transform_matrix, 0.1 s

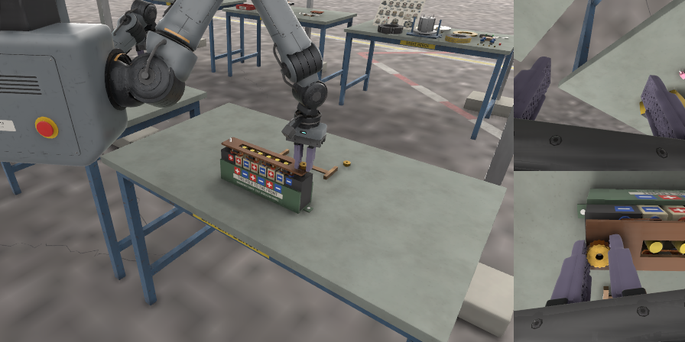R 170 -583 144, 0 0 -100, 36 93 0, 22. L 674 -11 268, 36 2 -93, -6 100 0, 94. Base. Camera -724 -546 660, 85 9 -52, 11 -99 1
right matrix: -0.934 0.357 -0.002 0.170 0.357 0.934 -0.003 -0.583 0.001 -0.003 -1.000 0.144; gripper: 0.022
left matrix: -0.933 -0.055 0.355 0.674 -0.051 0.998 0.022 -0.011 -0.356 0.002 -0.935 0.268; gripper: 0.094
base: 0.000 0.000 0.000

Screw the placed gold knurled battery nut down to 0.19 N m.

right matrix: -0.839 0.544 -0.003 0.171 0.544 0.839 -0.002 -0.583 0.001 -0.003 -1.000 0.145; gripper: 0.032
left matrix: -0.933 -0.055 0.356 0.674 -0.051 0.998 0.022 -0.011 -0.356 0.003 -0.934 0.268
